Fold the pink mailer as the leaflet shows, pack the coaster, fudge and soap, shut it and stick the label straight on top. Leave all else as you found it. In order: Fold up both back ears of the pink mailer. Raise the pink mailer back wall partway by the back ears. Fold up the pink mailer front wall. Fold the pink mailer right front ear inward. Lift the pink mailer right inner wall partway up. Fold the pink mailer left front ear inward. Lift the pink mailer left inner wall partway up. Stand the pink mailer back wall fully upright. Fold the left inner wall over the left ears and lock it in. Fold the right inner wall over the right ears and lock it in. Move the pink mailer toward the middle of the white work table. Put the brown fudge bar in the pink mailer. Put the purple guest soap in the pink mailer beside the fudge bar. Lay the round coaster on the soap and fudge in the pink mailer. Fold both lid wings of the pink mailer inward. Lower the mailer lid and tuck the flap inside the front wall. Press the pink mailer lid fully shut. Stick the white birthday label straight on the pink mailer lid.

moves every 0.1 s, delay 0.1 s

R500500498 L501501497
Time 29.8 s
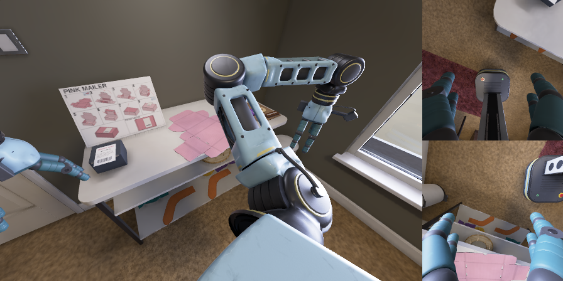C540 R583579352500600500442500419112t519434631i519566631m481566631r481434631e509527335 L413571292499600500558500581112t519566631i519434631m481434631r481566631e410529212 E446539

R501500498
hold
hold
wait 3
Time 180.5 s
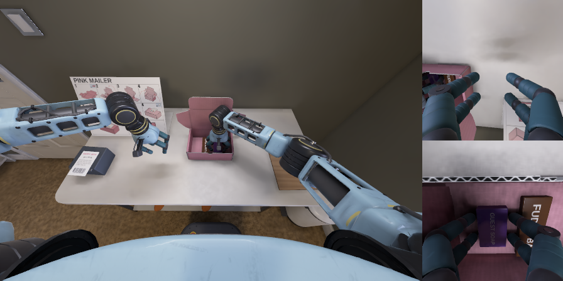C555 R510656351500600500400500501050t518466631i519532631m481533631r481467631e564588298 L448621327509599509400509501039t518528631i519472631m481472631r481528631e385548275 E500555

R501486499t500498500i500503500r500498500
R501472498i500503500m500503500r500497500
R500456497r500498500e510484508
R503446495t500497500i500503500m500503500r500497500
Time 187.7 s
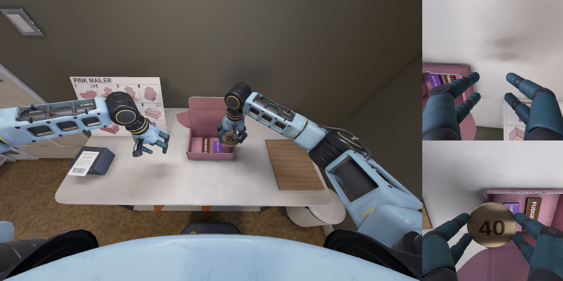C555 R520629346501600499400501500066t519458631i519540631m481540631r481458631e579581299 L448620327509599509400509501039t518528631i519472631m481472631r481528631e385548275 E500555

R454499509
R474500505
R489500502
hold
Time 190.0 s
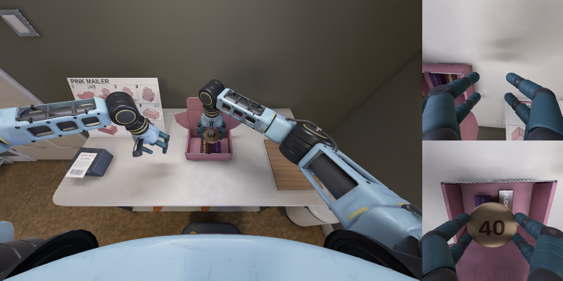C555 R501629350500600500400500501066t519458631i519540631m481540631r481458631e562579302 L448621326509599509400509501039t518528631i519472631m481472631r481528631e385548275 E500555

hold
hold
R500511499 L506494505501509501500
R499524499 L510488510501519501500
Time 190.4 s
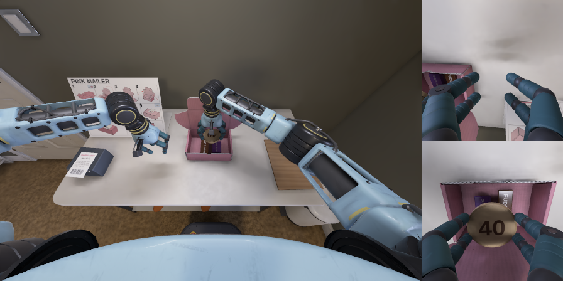C555 R502629350500600500400500501066t519458631i519540631m481540631r481458631e562579302 L448621327509599509400509501039t518528631i519472631m481472631r481528631e385548275 E500555

R499536499500499500500 L515483516502528502500
R499541499 L517481519502533502500
R499538499 L518480520502534502500
R500532499 L518480520502535502500
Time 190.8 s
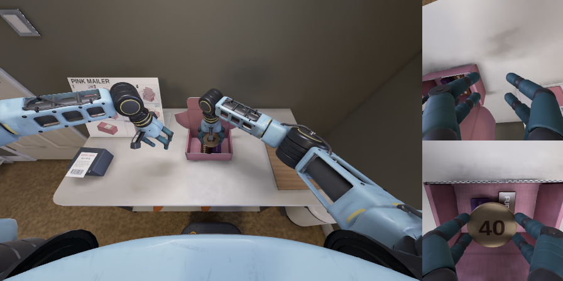C555 R501640350500600499400500501066t519458631i519540631m481540631r481458631e560582301 L452616332509599508405507529039t518528631i519472631m481472631r481528631e389547280 E500555

R501526499 L517481520502535502500e519490519
R501522499t500504500i500494500m500494500r500506500 L516482520502535502500
R501515498t500501500i500498500m500498500r500502500 L515483521502535502500
Rt500499500i500501500m500501500r500499500 L514484522502534501500t500499500i500501500m500501500
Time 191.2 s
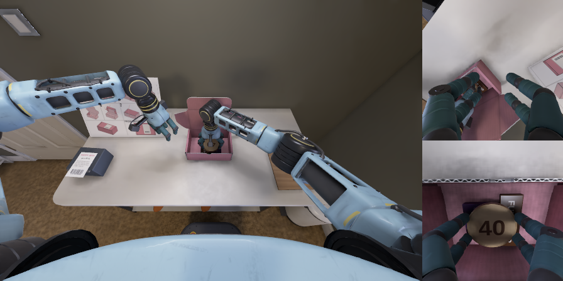C555 R501650350500600500400500500066t519458631i519540631m481540631r481458631e557586299 L458609339510599505425504566039t518528631i519472631m481472631r481528631e395544287 E500555

Rt500497500i500503500m500503500r500497500 L515485527503534501500t500496499i500506499m500506499r500494499
R501499499t500499500i500501500m500501500r500499500 L514486533503534500500t500496500i500504500m500504500r500496500
Rt500497500i500503500m500503500r500497500 L513488540503533499500i500505499m500505499r500495499
R501496500t500496500i500505500m500506500r500496500 L510491545503532498500t500497501i500502501m500503501r500497501e533504521
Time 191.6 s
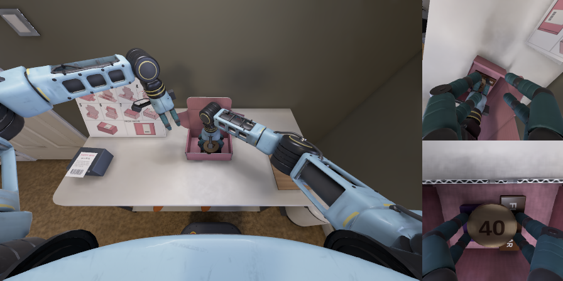C555 R501652350500600500400500500071t519456631i519542631m481542631r481456631e557586299 L463604348510599503458502591033t518525631i519476631m481475631r481525630e403543293 E500555

R501485499 L507494544503529498500t500497499i500504499m500504499r500496499e534503519
R500471499t500497500i500505500m500505500r500497500 L505496539504525498500t500498500i500501501m500501501r500499501
R501456497r500498500 L503498524503517499500
R502447495500499500500t499500500i500501500m500501500r500499500 L502499511
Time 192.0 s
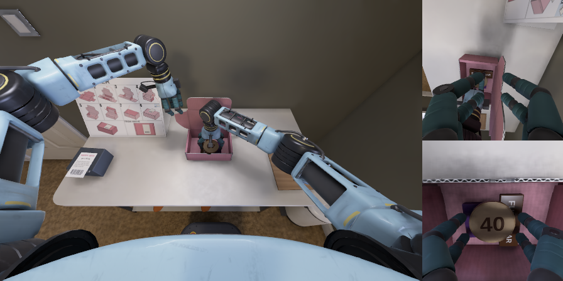C555 R501648350500600500400500501079t519452631i519547631m481547631r481453631e558585299 L465602363514599501493500600027t518522631i519479631m481479631r481521630e414544300 E500555

R507449494500496500500t500501500
R511456494500492501500t500501500
R515466495501487501500t500504500i500494500m500494500r500506500
R518473496501482501500t500505500i500496500m500496500r500504500
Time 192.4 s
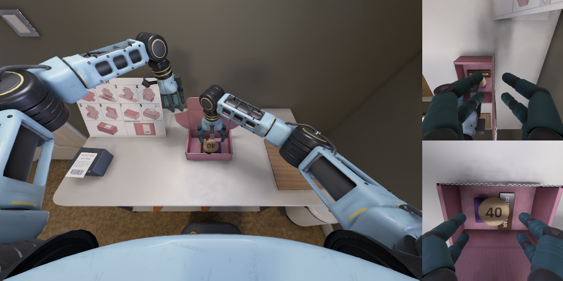C555 R502631348500600501400500497080t518452631i519548631m481548631r481452631e563581301 L466602367514599501501499600028t518522631i519478632m481478631r481522631e417545301 E500555

R521478496501478501500i500496500m500496500r500504500
R523479497501477501500i500497500m500497500r500502500e525489501
R524480496501477501500t500506500i500491500m500491500r500509500
R525480496502477501500t500505500i500496500m500496500r500504500
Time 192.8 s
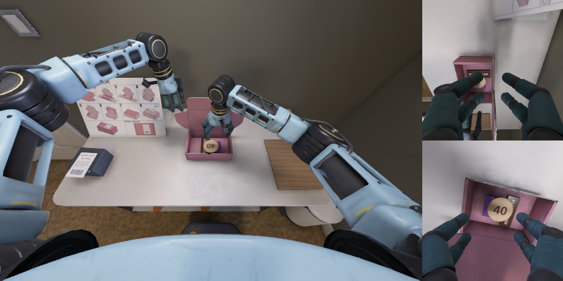C555 R509623348498600502404498473071t518457631i519544631m481544631r481456631e572578302 L466602367514599501500499600028t518522631i519478632m481478631r481522631e416545301 E500555

R525480496502477501500t500505500i500496500m500496500r500504500
R525481497501477501500i500497500m500497500r500503500
R524481497501478501500t500505499i500491499m500491499r500509499
R524481497501478501500t500505500i500495500m500495500r500505500
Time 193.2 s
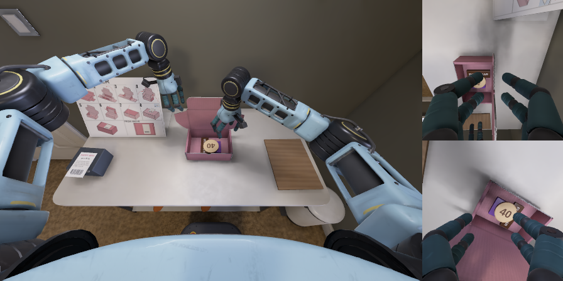C555 R517616347495600504415498447060t518462631i519539631m481538631r481461631e581575301 L466601367514599501500499600028t518522631i519478632m481478631r481522631e416545301 E500555

R523481498502477501500t500505500i500495500m500495500r500505500
R522482499501477501500t500504500i500496499m500496499r500504499
R519484502501477501500t500504500i500496500m500496500r500504500
R517486504501477502500i500495499m500495499r500505499
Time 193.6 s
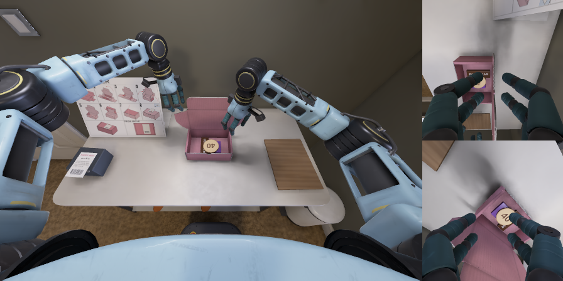C555 R525609346493600504433498426049t518468631i519532631m481532631r481467631e588572299 L466601367514599501500499600028t518522631i519478632m481478631r481522631e416545301 E500555

R516486509502476502500t500504500i500496500m500496500r500504500
R515486516502474502500i500496500m500496500r500504500
R511487527503471501500t500506499i500492499m500492499r500509499
R505490538503469501500t500505500i500496500m500496500r500504500
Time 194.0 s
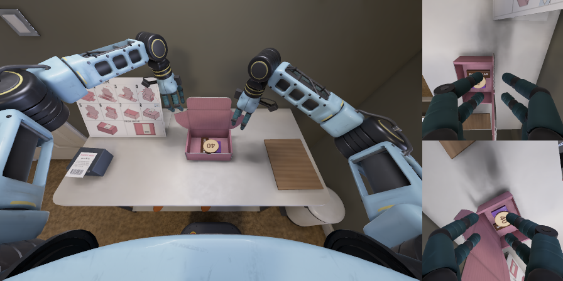C555 R531604350489599503457498410040t518472631i519527631m481527631r481472631e592569298 L466601367514599501500499600028t518522631i519478632m481478631r481522631e416545301 E500555

R500493542503469502500i500496501m500496501r500504501
R498496539503473502500t500499501i500500501m500500501r500500501
R498498526503482501500t500503499i500494499m500494499r500506499
Rt500500501i500499500m500499500r500501500
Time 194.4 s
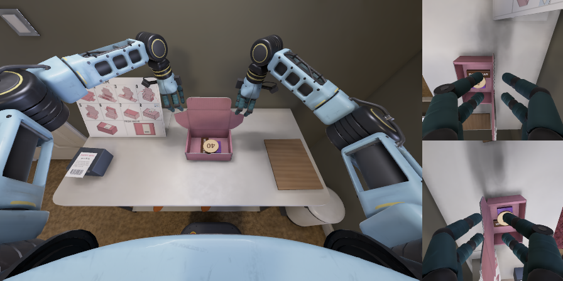C555 R532602363486599501492500400031t518476631i519523631m481523631r481477631e584564302 L466601367514599501500499600028t518522631i519478632m481478631r481522631e416545301 E500555

Rt500504500i500495499m500495499r500505499 L500499498
Rt500499500i500501500m500501500r500499500
Rt500501500i500502501m500502501
R500500499500500500500
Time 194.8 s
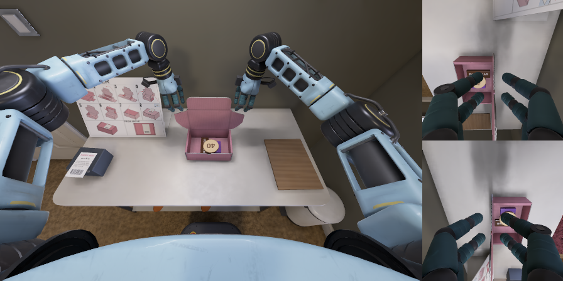C555 R532601366486599502500502400025t518478631i519520630m481520630r481480630e582563303 L466601367514599502500498600028t518522631i519478632m481478631r481522631e416545301 E500555

hold
R500507499t500502499i500497499m500497499r500502499 L500507499t500498500i500505499m500505499r500496499
R500520499t500505498i500491497m500491497r500508498 L500520498500501500500t500494498i500510497m500510497r500491497
R500528499t500501500i500497499m500497499r500501500 L500528498t500499499i500503499m500503499r500498499
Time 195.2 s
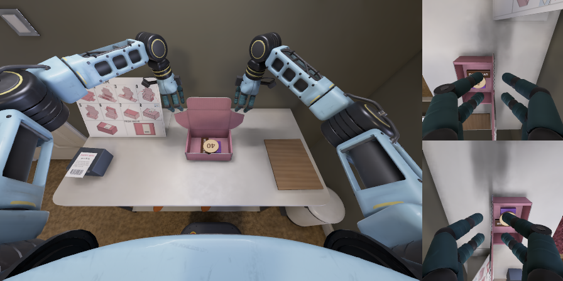C555 R532602366486599502500502400027t518478631i519522631m481522631r481479630e582563303 L466602367514599501500499600027t518522631i519479631m481479631r481522631e416545301 E500555

R500528499t500503500i500495499m500495499r500504500 L500528499t500496499i500506498m500506498r500494499
R501522498t500502501i500499501m500499501r500501501 L500522499t500502501i500499501m500499501r500502501
R501517498500500500500t500503500r500502501 L500517499t500498500i500504499m500504499r500497499
R501513498t500503501i500498501m500498501r500503501 L501513498t500498501i500501501m500501501r500499501
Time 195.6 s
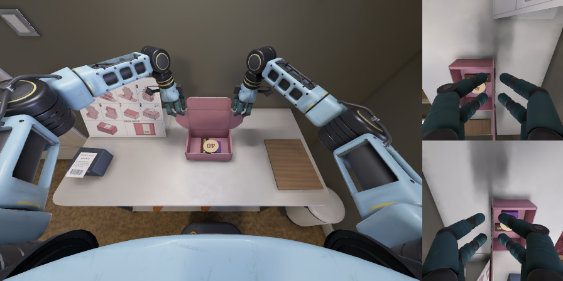C555 R532611366486599501500501400018t518482630i519516630m481516630r481483630e582568302 L466611367514599501501499600017t518518630i519485630m481485630r481516630e416549301 E500555

R500510499t500504501i500497501m500497501r500503501 L500510498t500497501i500502501m500502501r500498501e504503502
R500507499t500504500m500496500r500504500 L500507499t500497500i500502501m500502501e504502502
Rt500505500i500496500m500496500r500504500 Lt500496500i500503501m500503501r500497501e504501502
Rt500504499i500496499m500496499r500505499 Lt500495500r500496500
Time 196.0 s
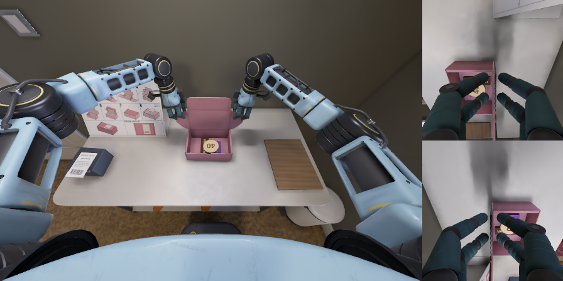C555 R532616367486599501500501400012t518486631i519514631m481513631r481486631e582569302 L466616367514599501501499600013t518516631i519486631m481486631r481515631e417551302 E500555

Rt500502500i500498500m500498500r500502500 Li500502500r500496500
Rt500503499i500495499m500496499r500505499 L500499498t500498499i500505498m500505498r500496498
Rt500506498i500491497m500492497r500509497 Lt501500500i500501500m500501500r500501500
Rt500508497i500488495m500488495r500512495 Lt500497499i500505498m500505498r500496498
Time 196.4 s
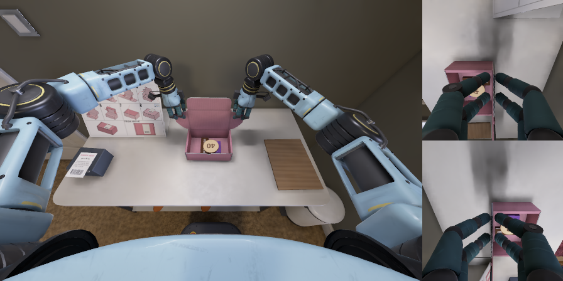C555 R532616367486599501500501400005t518489631i519510631m481510630r481489631e582570302 L466616367514599501501499600006t518511631i519489631m481489631r481511631e417551302 E500555

Rt500498501i500502501m500502501r500498501 Lt500494498i500509497m500509497r500491497
Rt501500500i500498499m500499500r500502499 Lt500496501i500503501m500503501r500497501
Rt500503499i500494498m500494498r500507497 Lt500502501i500498501m500498501r500503501
Rt500507497i500488495m500489495r500512495 Lt500499499i500503499m500502499r500498499
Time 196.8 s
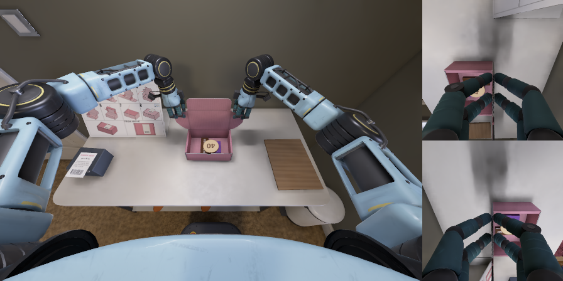C555 R532616366486599501500501400002t519491631i519508630m481508630r481491631e582570302 L466616367514599501501499600000t518509630i519493630m481493630r481509630e417551302 E500555

R500500499i500489495 Lt500495497i500509495m500508495r500492496
Rr500511495 Lt500493496i500511494m500511494r500489495
Li500510495m500510495
Li500509496m500509496
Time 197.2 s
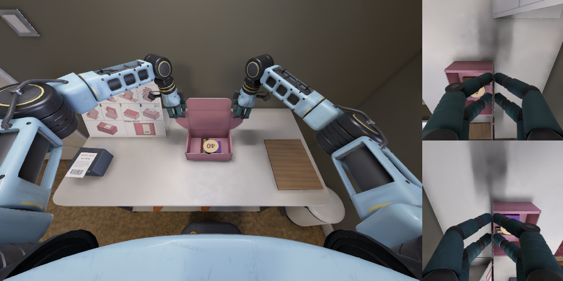C555 R532616367486599501500501400000t519492630i519507630m481507630r481492630e582570302 L466616367514599501501499600000t518509630i519494630m481494629r481509630e417551302 E500555

Lt500495498
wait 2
R500499497500505500500 L501499497500495500500
R499499494500514500500 L501499494500486500500
R499499491500523500500 L501499491500477500500
R498499489500529500500e509502496 L502499489500471500500
R497500489500531501500 L503499489500469500500e494493497
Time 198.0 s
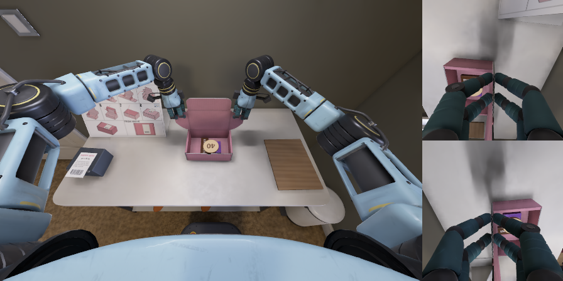C555 R532616365486599503486501401000t519492630i519507630m481507630r481493630e583570301 L466616365514599503488499599000t518509630i519494630m481494629r481508630e415551301 E500555

R496500489500532501500 L504499489500468499500
R495500490500532501500 L505499490500468499500
R494499491499533500500i500492496 L506499490500467499500
R493499492499533500500 L507500491500467500500
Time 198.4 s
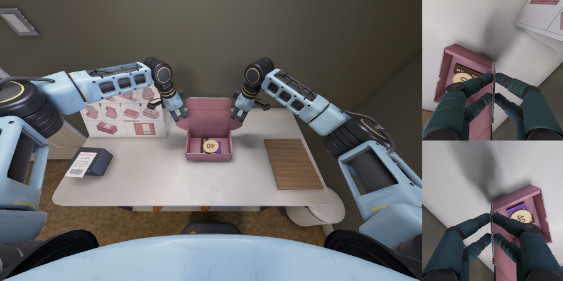C555 R531615362488599508451501413000t519491630i519506630m481507630r481493630e587571300 L467615362512599508452499588000t518509630i519495629m481494630r481508630e412548299 E500555

R492500492500533501500 L507500491499467500500
R492500492500532501500 L508499492500467499500
R492500493500532501500 L509499493500467499500e506496503
R491500494500532500500 L510499494500467499500e509493504
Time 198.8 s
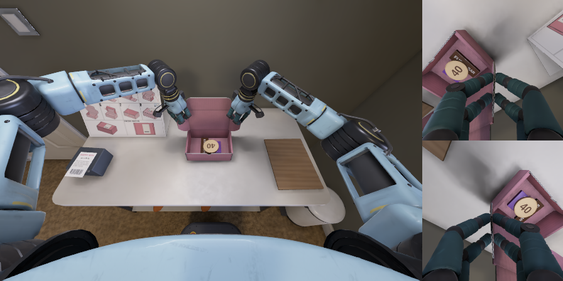C555 R528615360491599512421501439000t519491630i519506630m481507630r481493630e586573299 L469615360508599512422499562000t518509630i519495629m481494630r481508630e411547299 E500555

R490500495500533500500 L510499495500468499500
R490500496500533500500 L510500496500468500500
R490500497500533501500 L510499497500468500500
R490500497502531501500 L510500496501468499500
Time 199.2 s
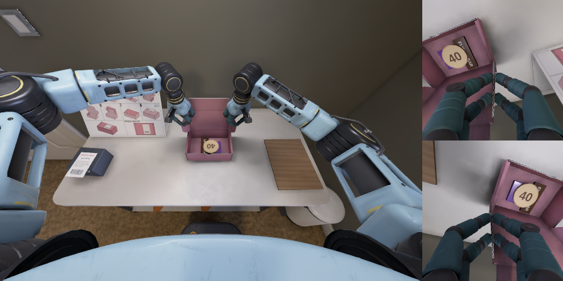C555 R525616358497599514403501474000t519491630i519506629m481507630r481493630e583575300 L472616358504599515404499527000t518509630i519495629m481494630r481508630e414545300 E500555

R491501495504529501500 L510501495504470499500t500493497i500507497
R493505489511522501500 L507504489511476499500
R496509480520514501500 L504509481520485499500
R499514474528506501500 L501514474527493499500e482493491
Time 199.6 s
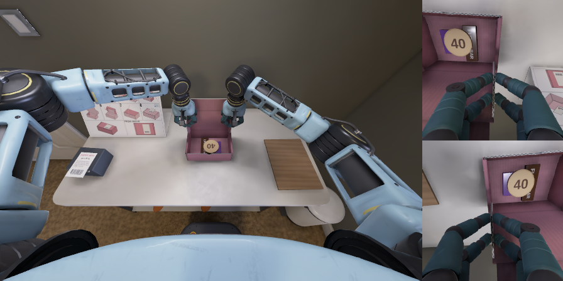C555 R522616357501598520400500508000t519492630i519506629m481507630r481493630e581577300 L475616357498598520400500492000t518509630i519495630m481494630r481508630e416544301 E500555

R500519471531502501500 L500518471531498499500e483499492
R500522473532500500500 L500522472532500499500
R500524475532500500500 L500525474532501499500
R500527477533500500500 L500527477532501499500
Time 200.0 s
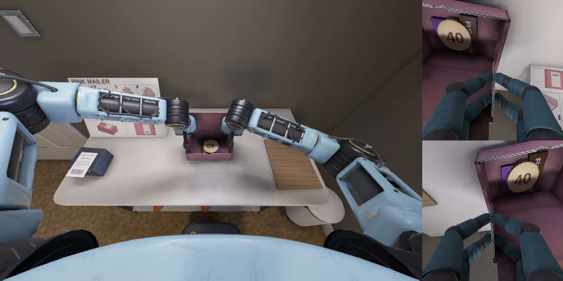C555 R522622349502585552401495513000t518492630i519506629m481508630r481494630e591584293 L475622349496585552401504487000t518509630i519495630m481493630r481508629e411544299 E500555

R500528479533500500500 L500528480533500499500
R499528482531499500500 L501528483532500499500e511550504
R499527485528499500500i500493497m500488495r500508496 L501527486529500499500e509558498
R499521489522499500500 L501521490522501500500t500497499i500504498m500505498r500496498e504552493
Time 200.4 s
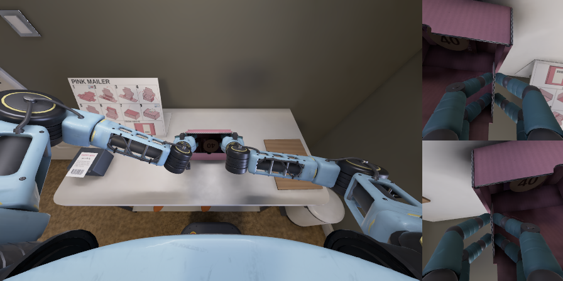C555 R522631343503559580401490511000t518492630i519506629m481508630r481493630e595592284 L475630343497560580401509490000t518509630i519494630m481493630r481508629e413556301 E500555

R499512493513499500500 L499513493513501501500t500501500i500501500m500499500r500499500e499535492
L498505496506502503500t500502500i500498500m500497500r500502500e497517494
L498501498502502504500
L499499497501503504500
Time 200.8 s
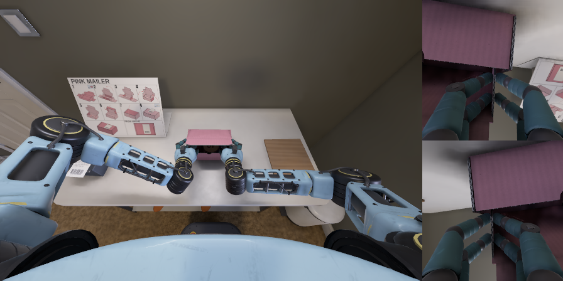C555 R522635340502543590401488507000t518492630i519506630m481507630r481492630e595596280 L475635340498543590401510493001t518511630i519494630m481492630r481509630e413570298 E500555

L499497493500503504500t500501500i500497500m500498500r500502500e496500498
L495494487500502504500t500502500i500497500m500497500r500502500e489504493
L488491481500502503500t500502499i500497500e480505487
L476491482500501503500t500506500i500492501m500493501r500505501e468504479
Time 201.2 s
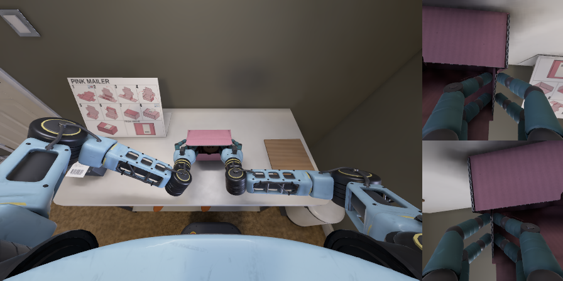C555 R522635340501543590401488507000t518492630i519506630m481507630r481492630e595596280 L475634338499542591400505497006t518513630i519491630m481490630r481511630e411570297 E500555

L464494489t500504501i500492501m500493501r500506501e458502470
L462496497498506503500t500506501i500491501m500495500r500508501e450497460
L469497503494516507500i500494500m500502498e450486457
Rm500484493r500502500 L479497505490526511500t500505500i500497499m500507497r500506500e453475457
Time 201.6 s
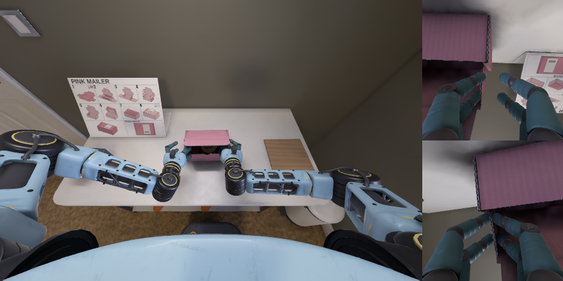C555 R521635340501543590401488506000t518491630i519506630m481512632r481497628e594596280 L466632334501544590400502500023t518518631i519479632m481470633r481517631e399571288 E500555

L486496506487533514500i500503498m500514497e460470458
R505501501500501499500t500503499i500496498m500491497r500501500 L489496506485536515500t500505500i500501498m500517496r500505500e469467464
R503500500500500498500t500500499i500501500m500502501r500501499 L494495508484537515500i500499499m500508498e478470473
R503500500500499497500t500498500i500502500m500504501r500500499 L496495509484537515500t500504500i500497500m500498500r500505500e489472487
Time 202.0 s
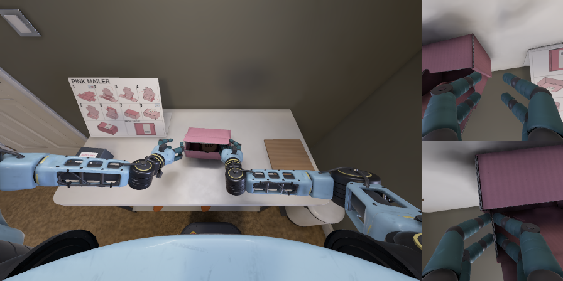C555 R522635340501542591401489507000t518492630i519507630m481511631r481496629e595596280 L461632336523558578407490535031t518523631i519476631m481475631r481522631e385562274 E500555

R503500500500498497500t500497500i500503500m500505500r500499499e501499500 L498495511485537515500e500472502
R503499498500498497500t500498500i500501500m500502500r500500499e503495502 L500497514485537514500t500504500i500496500m500494501r500505500e511468519
R502497493500498497500t500497501i500502500m500504500r500498500 L502500518486536514500i500497500r500503500e521469532
R507494488500498497500t500498500m500502500r500498500 L503502522486536515500t500504500i500496500m500496500r500504500e526484536
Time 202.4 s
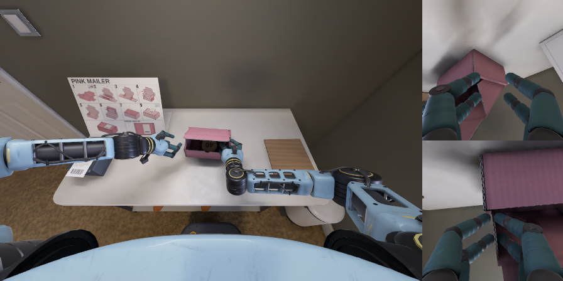C555 R522635340501542591400492505005t518489630i519510630m481515632r481495628e596595280 L459632339539577551434485573038t518527631i519473631m481473631r481527631e383552273 E500555

R516491482500497496500r500498500 L506504523485536515500t500502500e530499538
R524485482498495496500t500499500i500502500m500500499r500496501 L509505520485536514500t500503500i500497500m500497500r500503500
R528473488495491494500t500499500i500502500m500498499r500495501 L510504516486532512500
R524460495491486492500m500497499r500497501 L508503511490525509500
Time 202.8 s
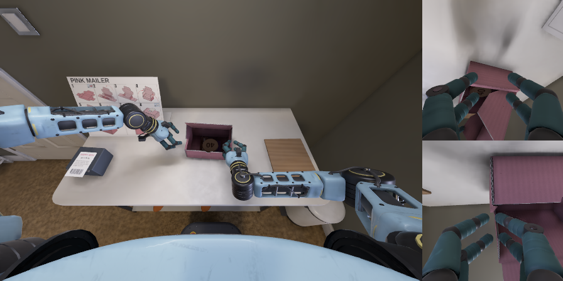C555 R527632335500543590400497501008t518487630i519512630m481518632r481493629e601592278 L460633346539590519472492596045t518531631i519469631m481470631r481530631e393548285 E500555

R513446499487480489500r500497501e534447497 L505501505494514505500
R501436501485476487500t500499501i500501501m500498500r500496502
R494431501483474486500
R492440500486477488500
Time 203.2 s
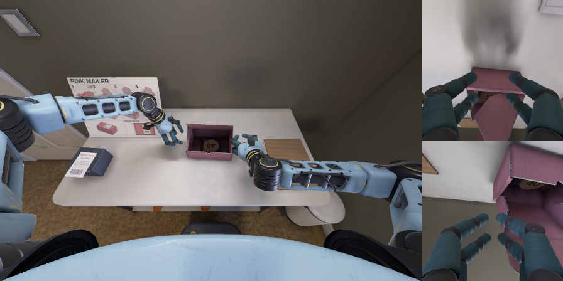C555 R532616334488556582402507480011t518487630i519513631m481515631r481489630e613576276 L462634349534594502495500600048t518532631i519468631m481468631r481531631e400551293 E500555

R494462499491485493500 L499500499
R497483499
hold
hold
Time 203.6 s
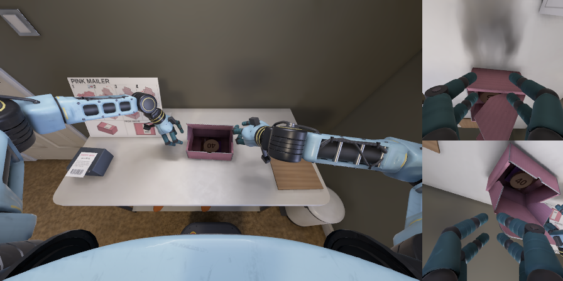C555 R530602334478567571410514459012t518486631i519514631m481515631r481486631e616565278 L462635349534594502495500600048t518532631i519468631m481468631r481531631e400551293 E500555

hold
hold
hold
R499499499
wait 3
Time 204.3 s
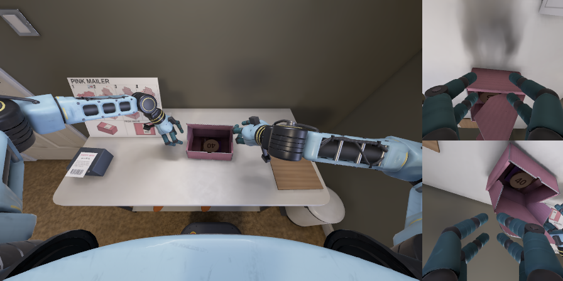C555 R530601334478567571410514459012t518486631i519514631m481515631r481486631e616565278 L462635349534594502495500600048t518532631i519468631m481468631r481531631e400551293 E500555

R495488503493490494500t500501500m500499500
R491476507486479488500i500498500r500501500
R485468510480470484500t500504499i500493498m500494498r500506498
R482468511478467483500t500501500i500498500m500499500r500501500
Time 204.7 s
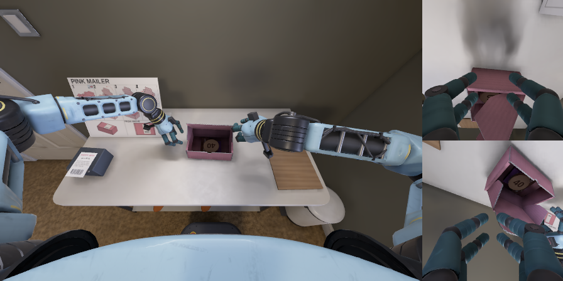C555 R528598335476573564415516450011t518486631i519514631m481514631r481486631e615562280 L462635349534594502495500600048t518532631i519468631m481468631r481531631e400551293 E500555

R477472512478467483500t500504499i500494498m500494498r500506498
R471477512478467483500t501500500i500501500m500501500r500499500
R457485513479467484500m500500501r500499500
R445492515479468484500i500501501m500502501r500498501
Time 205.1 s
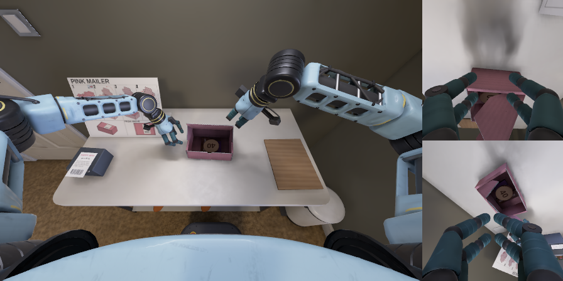C555 R521589339475591532445513418003t518489631i519509630m481510630r481491630e604554293 L462635349534594502495500600048t518532631i519468631m481468631r481531631e400551293 E500555

R436499516480469484500i500501501m500500501
R434502516481470484500
R440503513484474486500t499503499i500495498m500494498r500505498
R452503510487479489500t499500500i500499500m500499500r500499500
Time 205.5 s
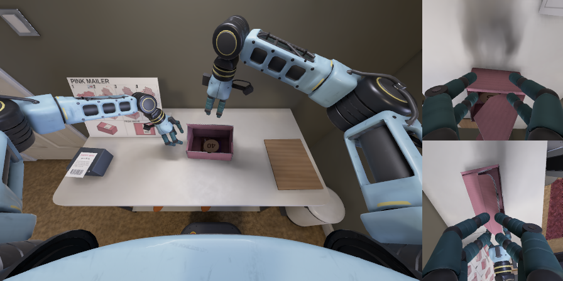C555 R501588344488599499481497402006t519488631i519511631m481511631r481488631e573549307 L462635349534594502495500600048t518532631i519468631m481468631r481531631e400551292 E500555

R471502505493487493500t500503499i500495498m500495498r500504498
Rt500500501i500502501m500502501r500499501
hold
Rt500499501
